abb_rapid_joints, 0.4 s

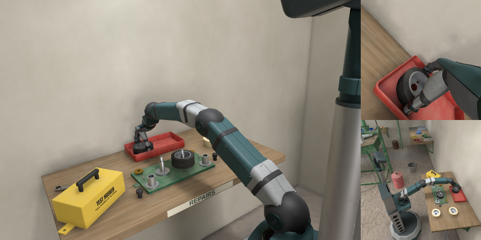R joints 18 51 50 42 0, 784 -221 887, 0 0 -100, 95 -31 1, 96, tips 15 -9 124, 21 105 124, 4 103 126. Torso joints 456. Base. Camera -68 630 1434, 55 -76 -34, -82 -56 -7
MoveAbsJ [18.1,50.8,50.1,41.8,-0.2], vmax, fine, tool0;
g_MoveTo 96.0;
Set_thumb [15.4,-9.5,123.8];
Set_index [20.6,105.1,123.8];
Set_middle [3.8,103.2,125.6];
Set_torso [456.3];
Set_base [0.0,0.0,0.0];

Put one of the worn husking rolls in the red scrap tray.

MoveAbsJ [18.1,50.5,47.9,44.3,-0.3], vmax, fine, tool0;
Set_thumb [15.3,-22.4,116.5];
Set_index [20.7,115.8,118.4];
Set_middle [3.7,114.6,120.7];
